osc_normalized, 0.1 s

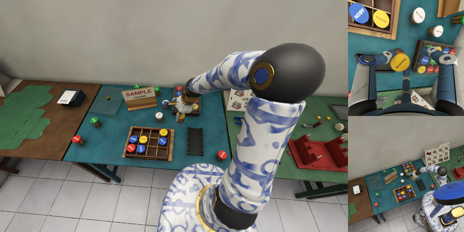R 478 164 176, 23 22 -95, 94 -31 16, 55, tips 0 -33 147, 38 21 147, -26 16 147. Base. Camera 13 157 795, 58 5 -81, 8 -100 0

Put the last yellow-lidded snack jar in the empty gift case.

[-0.113, 0.101, -0.010, -0.002, 0.004, 0.003, 0.44, 0.000, 0.000, 0.000, 0.000, 0.000, 0.000, 0.000, 0.000, 0.000, 0.000, 0.000, 0.000]
